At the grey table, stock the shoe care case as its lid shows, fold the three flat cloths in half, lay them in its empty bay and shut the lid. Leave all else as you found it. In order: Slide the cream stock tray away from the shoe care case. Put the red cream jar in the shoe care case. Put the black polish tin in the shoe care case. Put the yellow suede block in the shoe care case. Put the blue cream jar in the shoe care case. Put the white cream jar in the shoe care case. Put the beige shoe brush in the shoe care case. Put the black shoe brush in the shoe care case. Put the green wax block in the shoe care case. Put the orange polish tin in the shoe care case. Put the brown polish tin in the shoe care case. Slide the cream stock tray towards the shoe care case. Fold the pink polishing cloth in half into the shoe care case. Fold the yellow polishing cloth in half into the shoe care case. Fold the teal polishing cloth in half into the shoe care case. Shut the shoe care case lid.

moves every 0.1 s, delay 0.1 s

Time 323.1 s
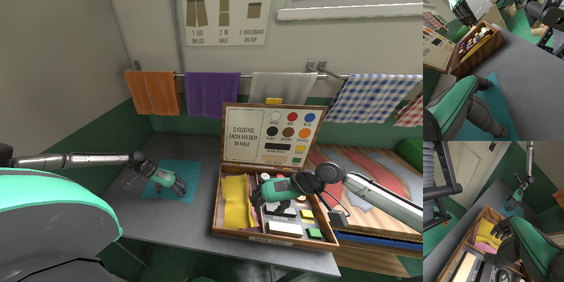C538 R543618306499600500401499517045t515517625i521577625m504577625r487577622l473579609e611565234 L449645339502600500401502512096t513511622i521395625m502395626r487393622l472397603e389546292 E526535

L506505479t505497501m503500500
L506504479499499500500
L506504478t506498501m504499500
L506504478m504498500
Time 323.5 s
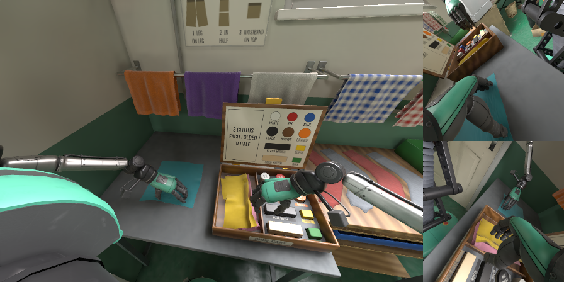C538 R543618306499600500401499517045t515517625i521577625m504577625r487577622l473579609e611565234 L452645332502600500401502511096t513510622i521395625m502396625r487393622l472397603e388543290 E526535

L505504479498500500500t507498501
L506504479m504498500
L506504478t507497501m503498500
L506504478499500500500m503497500
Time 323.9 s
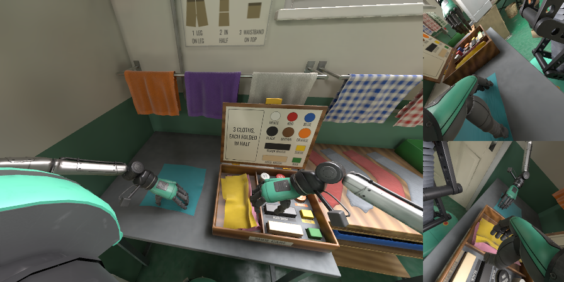C538 R543618306499600500401499517045t515517625i521577625m504577625r487577622l473579609e611565234 L454645325502600500401502510096t514512622i521395625m504395625r487393622l472397603e387541289 E526535

L505504479t507497501
L506504478498499500500
L506504478m502498500
L506504480
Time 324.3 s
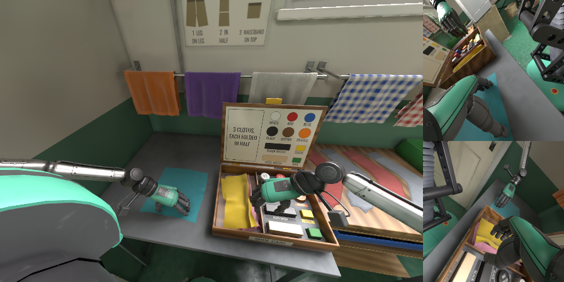C538 R543618306499600500401499517045t515517625i521577625m504577625r487577622l473579609e611565234 L457645318502600500400502509096t515511623i521395625m505394625r487393622l472397603e386539288 E526535

L504503483t507497501
L503503487
L502504491m501498500
hold
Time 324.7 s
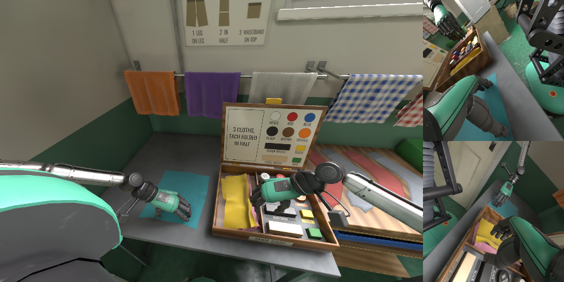C538 R543618306499600500401499517045t515517625i521577625m504577625r487577622l473579609e611565234 L458645314502600500400502509096t516511623i521395625m505394625r487393622l472397603e385538287 E526535

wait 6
Lt506498500
Lm501498501
hold
Lt505498500
